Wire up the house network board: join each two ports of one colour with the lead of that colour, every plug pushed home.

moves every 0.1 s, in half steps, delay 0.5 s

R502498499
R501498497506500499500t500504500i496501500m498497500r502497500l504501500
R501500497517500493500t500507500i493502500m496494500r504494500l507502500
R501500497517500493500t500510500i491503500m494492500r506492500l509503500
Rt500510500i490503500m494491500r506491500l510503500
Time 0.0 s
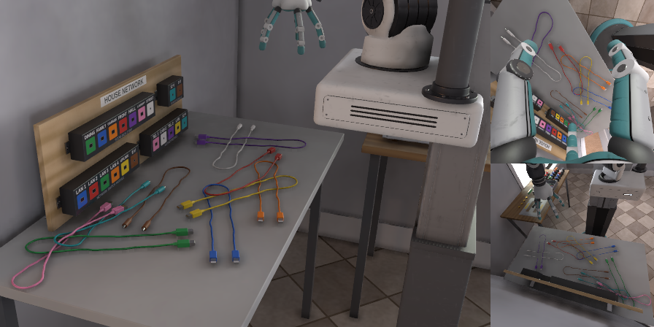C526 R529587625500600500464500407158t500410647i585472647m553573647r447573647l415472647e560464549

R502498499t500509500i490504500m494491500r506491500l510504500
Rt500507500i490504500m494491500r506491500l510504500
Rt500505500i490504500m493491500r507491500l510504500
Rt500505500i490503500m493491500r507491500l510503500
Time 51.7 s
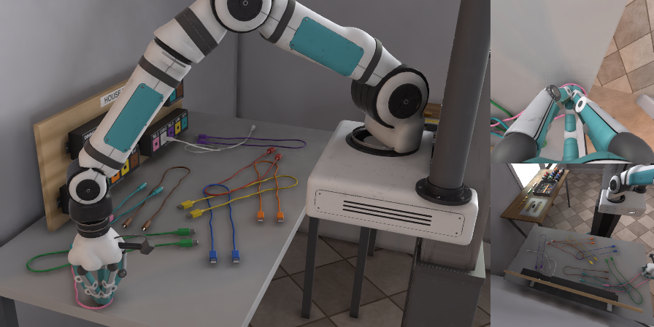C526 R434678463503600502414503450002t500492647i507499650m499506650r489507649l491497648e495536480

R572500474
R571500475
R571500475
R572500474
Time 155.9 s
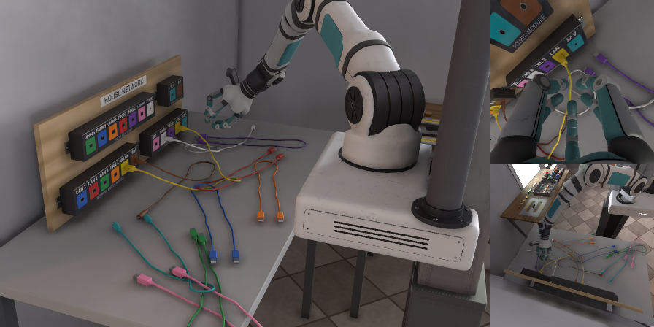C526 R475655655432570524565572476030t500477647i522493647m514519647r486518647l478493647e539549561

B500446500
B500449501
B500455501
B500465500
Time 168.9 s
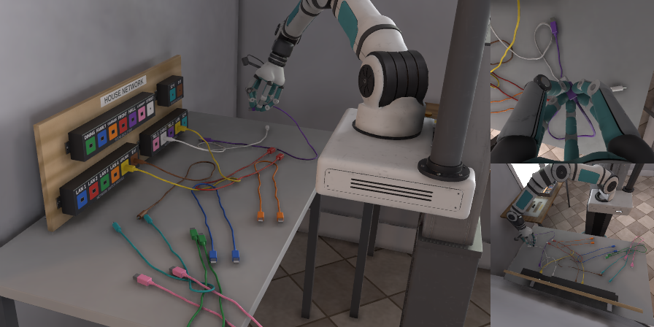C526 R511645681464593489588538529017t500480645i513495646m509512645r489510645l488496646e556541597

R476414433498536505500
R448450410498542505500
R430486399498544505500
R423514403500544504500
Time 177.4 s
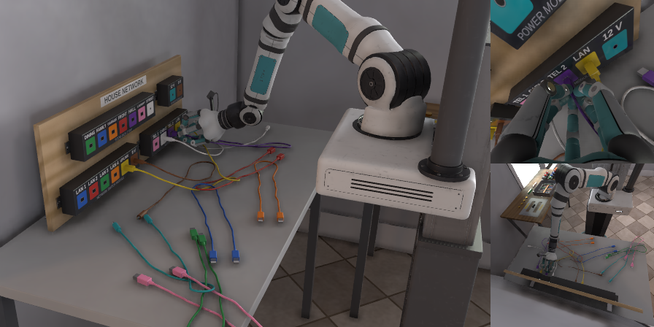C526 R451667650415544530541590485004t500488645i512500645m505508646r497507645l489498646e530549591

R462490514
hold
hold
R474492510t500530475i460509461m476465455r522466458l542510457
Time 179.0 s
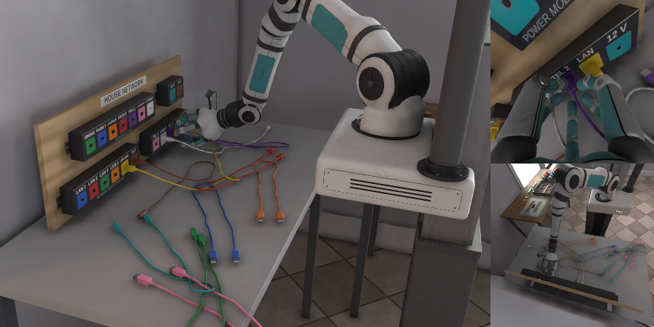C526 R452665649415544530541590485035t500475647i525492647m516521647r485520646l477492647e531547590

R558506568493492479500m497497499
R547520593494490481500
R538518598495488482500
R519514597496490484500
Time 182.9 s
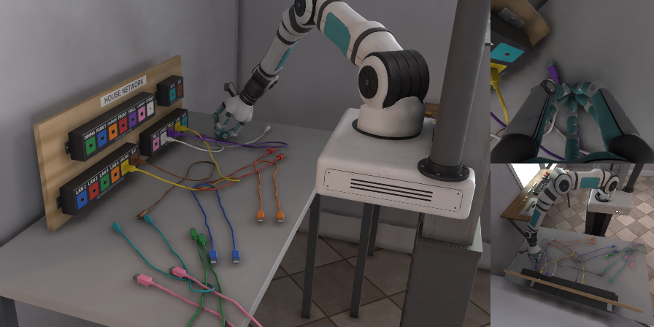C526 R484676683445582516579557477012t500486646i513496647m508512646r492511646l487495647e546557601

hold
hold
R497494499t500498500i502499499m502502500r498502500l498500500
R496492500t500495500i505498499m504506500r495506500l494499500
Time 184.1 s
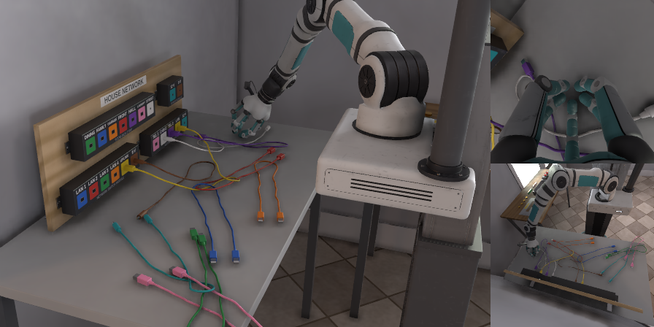C526 R496675688446582521576557470028t500478646i521493647m513518646r487518646l480494646e551555602

hold
hold
hold
R494468490
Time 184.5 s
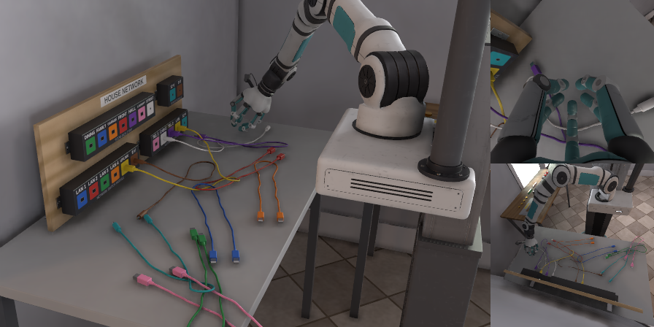C526 R496668688446582521576557470030t500477646i522493647m513519646r487518647l479493646e551550600

R486446478
R464462451
R448500431
R454524438
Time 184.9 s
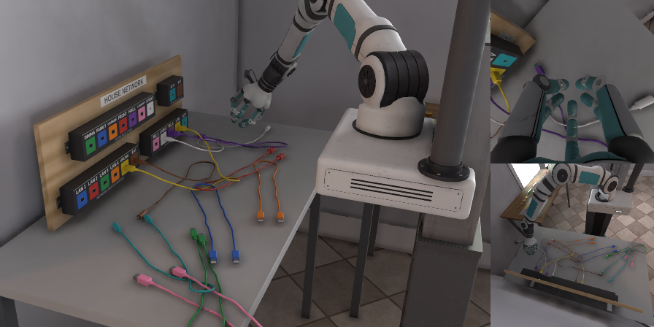C526 R496666688446582521576557470030t500477646i522493647m513519646r487518647l479493646e551549600

R474534462500502500500
R490534483
R497524495
R502510499
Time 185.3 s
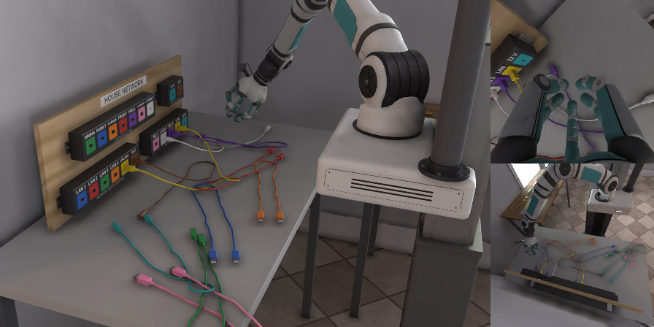C526 R488660679446582521576557470030t500477646i522493647m513519646r487518647l479493646e548541595

hold
R501498497
hold
hold
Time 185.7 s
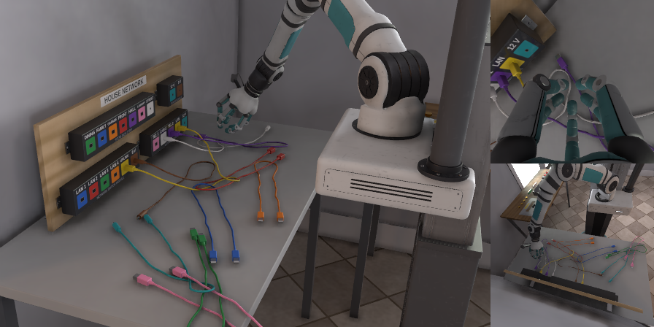C526 R484667674447582521576557469030t500477646i522493647m513519646r487518647l479493646e545543595

hold
R494512501
R486528503
R483534503
R489530501
R496520500
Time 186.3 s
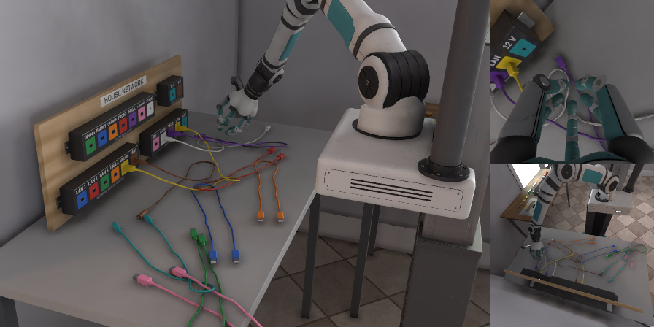C526 R484668674447582521576557469030t500477646i522493647m513519646r487518647l479493646e545543595

R497508499
R499502498
hold
hold
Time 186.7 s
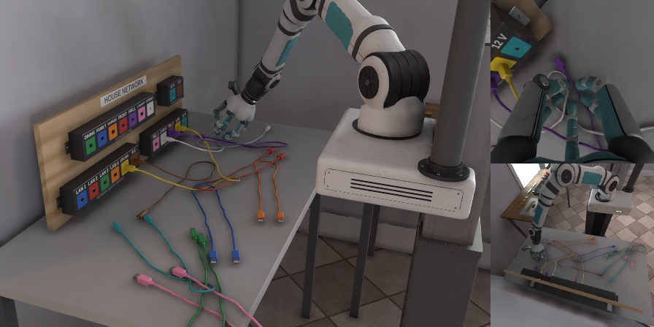C526 R481674675447582521576557470030t500477646i522493647m513519646r487518647l479493646e542549597

R504502495t500501500i498501500m500499500r501498500l502500500
R507504496t500505500i495502500m498497500r503496500l505501500
R509506495t500508500i492503500m496494501r505494500l508502500
R507504496t500511500i490503500m494493501r504497500l510503500
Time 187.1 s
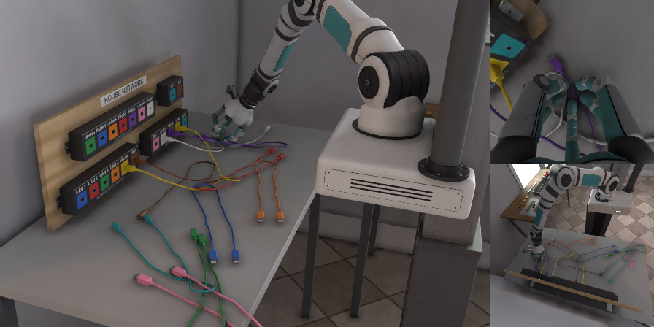C526 R481677675447582521576557469029t500477646i522493647m513519646r487518647l479493646e542551598

R506504494t500505500i494502500m497498501r504497500l505502500
R505502497t500505500i495501499m497498500r503497500l505502499
R509498500t500502499i496501498m497499499r502499499l504501498
R515496503500504500500t500506497i491503495m494494496r505495496l509503495
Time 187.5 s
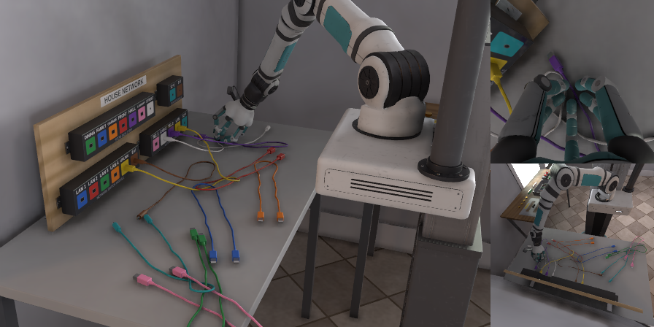C526 R482677675447582521576557470021t500481647i518494647m512514646r489513646l482494647e542551598

R528496510500510500500t500510494i485505491m491489492r508490492l515505491
R544494517502516499500t500512493i482506489m490486490r510487490l518506489
R556496522502520499500t500499501i501500501m501501501r499502502l499500501
R561496523500522500500t500501499i497501498m498498499r502499499l503501498
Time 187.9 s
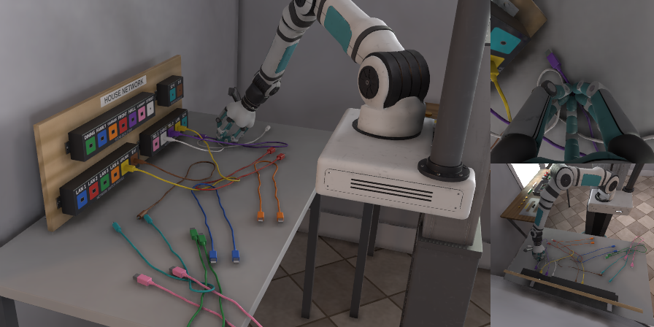C526 R483678675447582521576557470008t500488647i512496647m508509646r492509646l488496647e543551598

R563498522500524500500t500506497i490504494m494492495r506493495l510503494
R557498521500522500500t500499500i499500500m500501500r500501500l501500500
R536498512500514500500t500504498i493502497m497495497r504496497l506502497
Rt500508495i487504492m493490493r508490493l513504492
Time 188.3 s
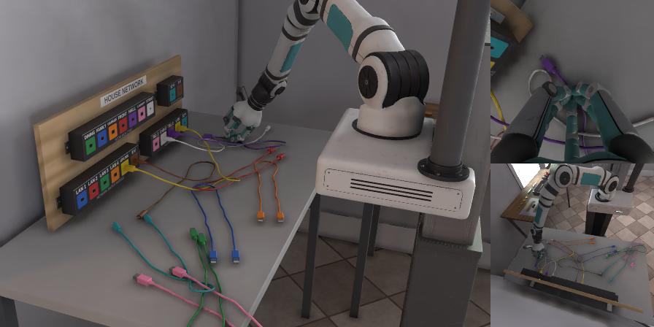C526 R492678679450582527573557462004t500490645i510497646m506508645r493508645l490497646e546549599

Rt500513493i482506488m490486489r511486489l518506488
R501498497r510487490
R502498499t500511494l516505489
R498496501t500507495i488504491m493491492r507491492l512504492
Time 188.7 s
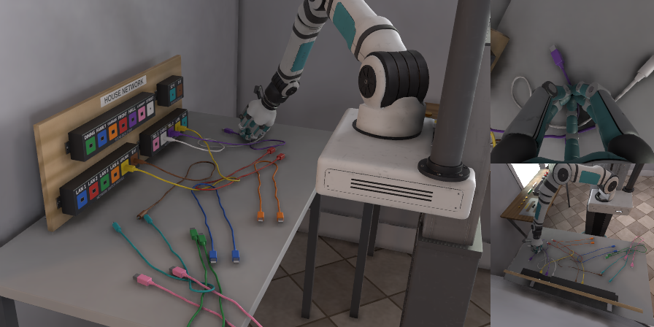C526 R503678684454582534566557451007t500489646i511496647m507509646r493509646l489496647e551548599

R495492503t500497498i499500496m499500497r501500497l500500497
R494488501t500488501i510497501m506509501r495508501l490496501
R496486500t500487502i512496502m507511502r493510502l487496502
R498482501t500490502i511497502m508511503r493511503l489497502
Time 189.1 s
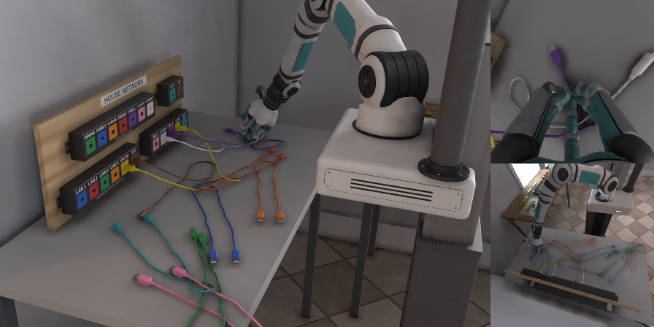C526 R503678684454582534566557451003t500491645i509497646m506508645r494508645l491497645e551548599

R500474500m504506502r496506502
R501464497m502502500
R501456497
R501462497r500499500
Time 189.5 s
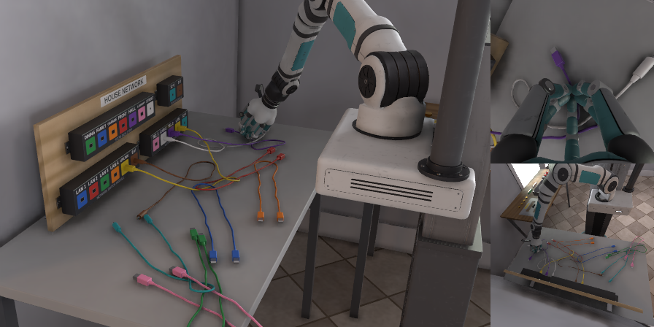C526 R502676684454582534566557451018t500482646i515495646m510513645r490513645l485495646e550547599

R502474499
R501488497
hold
R501496497
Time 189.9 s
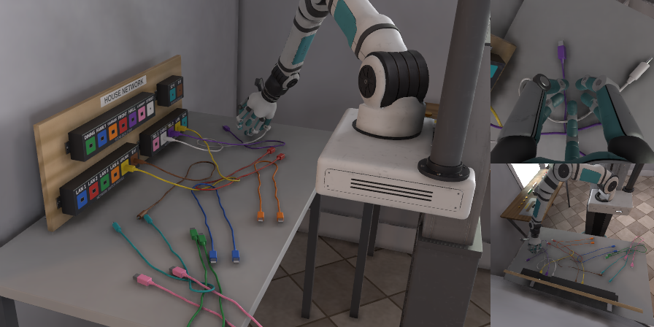C526 R502669685454582534566557451031t500477646i522493647m514519646r486519647l478493647e551543597

hold
Rt500499500i501500500r500501500
R499478487500488500500t500496500i504499500m502503500r498504500l496498500
R497454470500474500500t500492500i507497500m504506500r496507500l493497500
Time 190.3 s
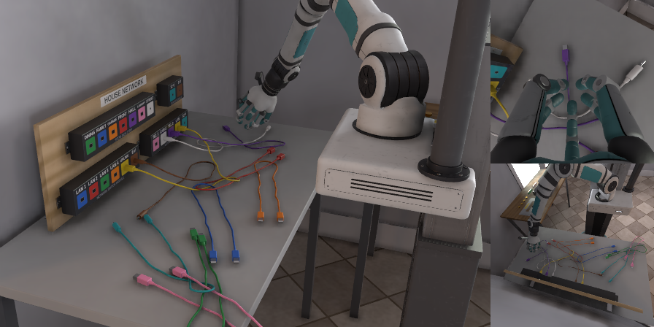C526 R502666685454582534566557451030t500477646i522493647m514519646r486518647l478493647e551541596

R491454443500448500500t500492500i508497500m505507500r495507500l492497500
R485474415500420500500
R481492401499406498500
R479498397499402498500
R477500394500400500500
R477500394500400500500
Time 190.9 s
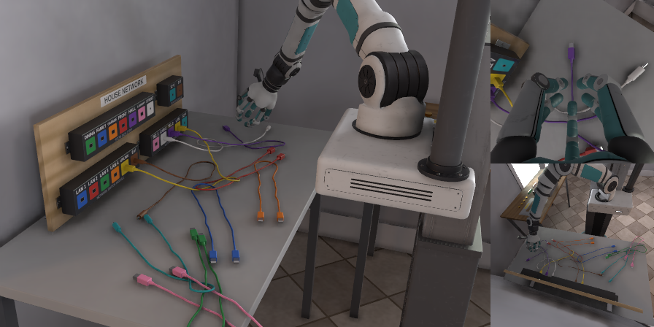C526 R501660680450582527572557461039t500472646i526492646m516522646r484522647l474491647e553536594

R477498394499400498500
R477498394499400498500
R476500392499400498500
R474500391500400500500
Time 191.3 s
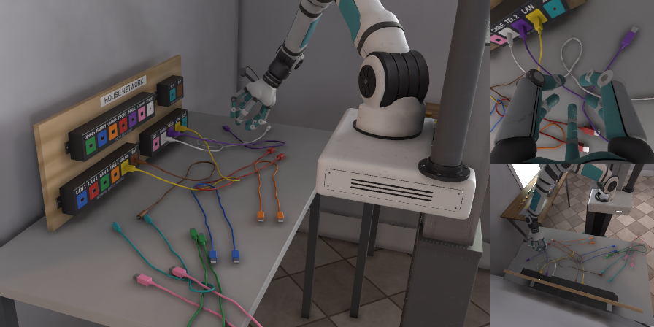C526 R497659658445583490581556516048t500468646i531490647m519526646r481526647l470490647e552537594

R474498391500402500500
R474498391502402499500
R476498390502402499500
R475498388500402500500
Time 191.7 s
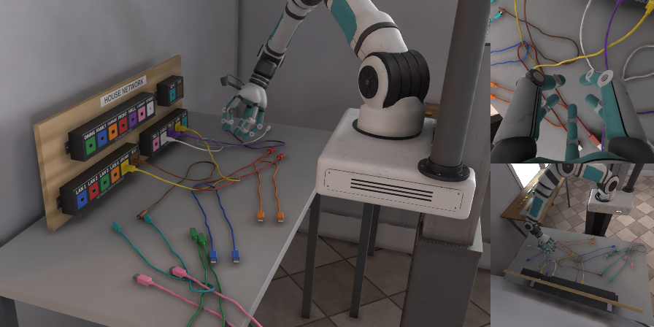C526 R492659635467583456549555567048t500468646i531490647m519526646r481526647l470490647e542539591

R476498390500402500500
R477498389502402499500
R477498389500404500500
R479498388500404500500
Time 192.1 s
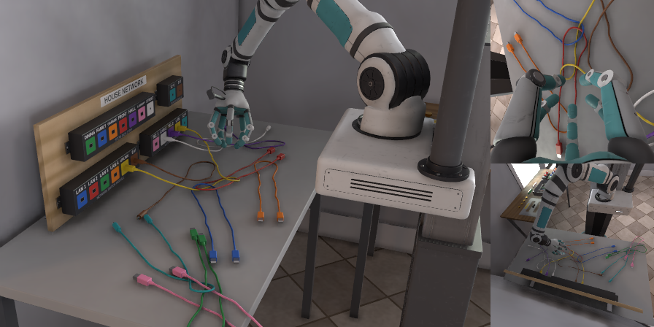C526 R488659611506584446491554584048t500468646i531490647m519526646r481526647l470490647e527537582

R479500388501404502500
R479500388501404502500
R482498389498404501500
R484498390498404501500
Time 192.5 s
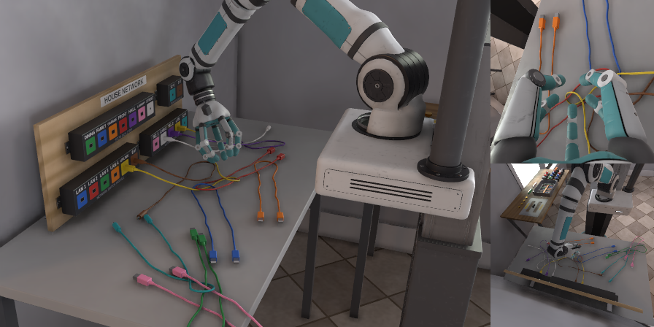C526 R484659588541584465436554555048t500468646i531490647m519526646r481526647l470490647e514533564

R484500390499404503500
R485500391499404503500
R484500392498404501500
R485498394498406501500
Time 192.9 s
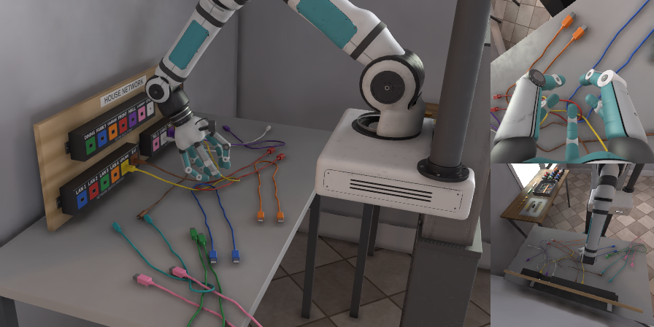C526 R479659564553585502415553498048t500468646i531490647m519526646r481526647l470490647e508527540

R486500393498406501500
R487500395498404501500
R487500395498404501500
R487498398497404499500
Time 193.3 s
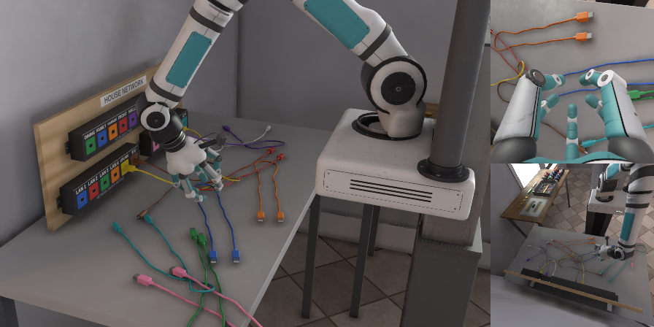C526 R475659541538585536438552441048t500468646i531490647m519526646r481526647l470490647e510521517

R487500398497404499500
R488502399496404500500
R489510415496418500500
R490518437498440501500
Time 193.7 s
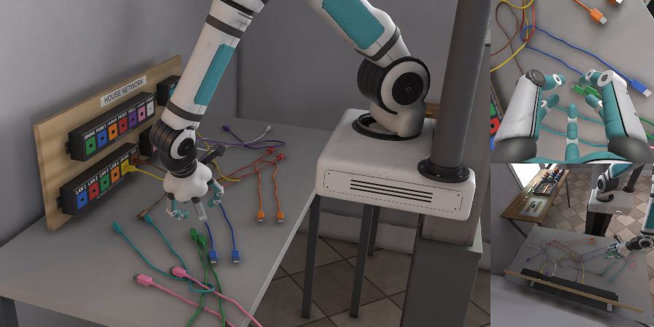C526 R470659518504585552494552415048t500468646i531490647m519526646r481526647l470490647e518517501

R494524464498466501500
R499524489
R501518502498498501500
hold
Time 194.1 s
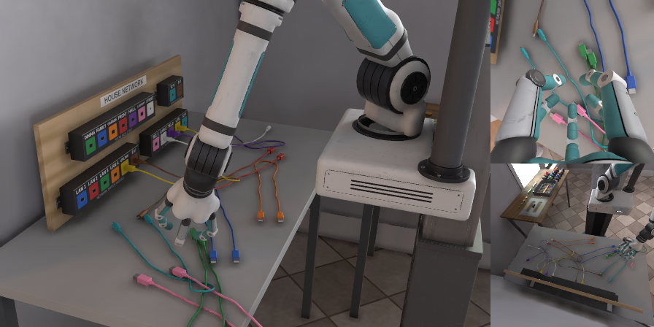C526 R466660495470586540553550432048t500468646i531490647m519526646r481526647l470490647e525515492

R501500502500500500500
hold
hold
hold
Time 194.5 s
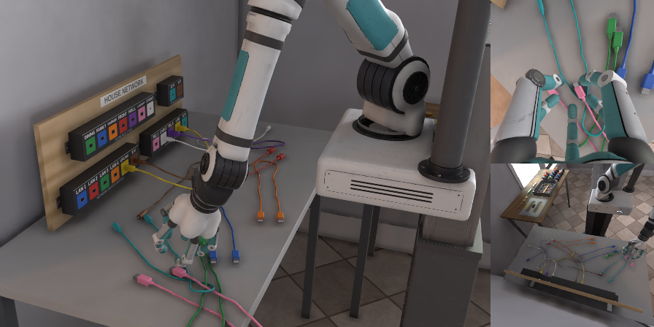C526 R465665488462587532566550444048t500468646i531490647m519526646r481526647l470490647e523518489

hold
R502498503
R503498505
hold
